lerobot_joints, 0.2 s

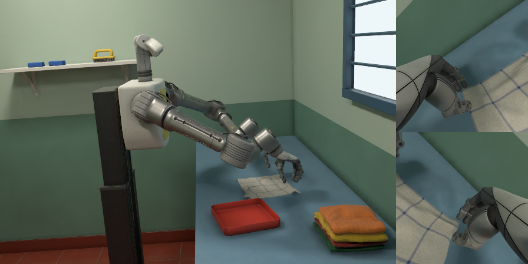R joints 58 38 -79 103 26 -65 76, 661 -53 867, 2 0 -100, 97 24 2, 29, tips 15 28 134, 25 73 135, 6 73 135, -11 74 131. L joints 51 49 -77 113 22 -76 92, 632 165 867, 2 0 -100, -99 -12 -2, 29, tips 15 -28 134, 25 -73 135, 6 -73 135, -12 -74 131. Torso joints 763. Base. Camera 298 -1704 1482, -2 98 -22, 100 0 -7
{"right_j1.pos": 57.7, "right_j2.pos": 38.5, "right_j3.pos": -78.5, "right_j4.pos": 103.5, "right_j5.pos": 26.5, "right_j6.pos": -65.2, "right_j7.pos": 75.9, "right_grip.pos": 28, "right_thumb_x.pos": 14.8, "right_thumb_y.pos": 27.8, "right_thumb_z.pos": 134.2, "right_index_x.pos": 25.0, "right_index_y.pos": 72.9, "right_index_z.pos": 135.0, "right_middle_x.pos": 6.3, "right_middle_y.pos": 73.5, "right_middle_z.pos": 135.5, "right_ring_x.pos": -11.3, "right_ring_y.pos": 73.6, "right_ring_z.pos": 131.4, "left_j1.pos": 51.4, "left_j2.pos": 49.2, "left_j3.pos": -76.5, "left_j4.pos": 113.4, "left_j5.pos": 21.9, "left_j6.pos": -75.9, "left_j7.pos": 91.6, "left_grip.pos": 28, "left_thumb_x.pos": 14.9, "left_thumb_y.pos": -28.2, "left_thumb_z.pos": 134.0, "left_index_x.pos": 25.0, "left_index_y.pos": -72.8, "left_index_z.pos": 135.3, "left_middle_x.pos": 6.5, "left_middle_y.pos": -73.2, "left_middle_z.pos": 135.2, "left_ring_x.pos": -11.5, "left_ring_y.pos": -73.8, "left_ring_z.pos": 131.3, "t1.pos": 763.3, "forward.pos": 0.0, "left.pos": 0.0, "turn_left.pos": 0.0}

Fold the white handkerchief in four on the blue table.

{"right_j1.pos": 56.7, "right_j2.pos": 39.8, "right_j3.pos": -78.4, "right_j4.pos": 107.5, "right_j5.pos": 25.5, "right_j6.pos": -67.5, "right_j7.pos": 77.1, "right_grip.pos": 28, "right_thumb_x.pos": 14.3, "right_thumb_y.pos": 28.0, "right_thumb_z.pos": 134.1, "right_index_x.pos": 25.3, "right_index_y.pos": 73.5, "right_index_z.pos": 135.2, "right_middle_x.pos": 6.3, "right_middle_y.pos": 73.5, "right_middle_z.pos": 135.5, "right_ring_x.pos": -11.2, "right_ring_y.pos": 74.2, "right_ring_z.pos": 131.0, "left_j1.pos": 50.6, "left_j2.pos": 49.5, "left_j3.pos": -77.1, "left_j4.pos": 117.5, "left_j5.pos": 20.7, "left_j6.pos": -79.1, "left_j7.pos": 93.6, "left_grip.pos": 27, "left_thumb_x.pos": 15.0, "left_thumb_y.pos": -28.0, "left_thumb_z.pos": 134.1, "left_index_x.pos": 24.7, "left_index_y.pos": -72.9, "left_index_z.pos": 135.9, "left_middle_x.pos": 6.2, "left_middle_y.pos": -73.2, "left_middle_z.pos": 134.8, "left_ring_x.pos": -11.5, "left_ring_y.pos": -73.4, "left_ring_z.pos": 131.7, "t1.pos": 762.8, "forward.pos": 0.0, "left.pos": 0.1, "turn_left.pos": 0.0}
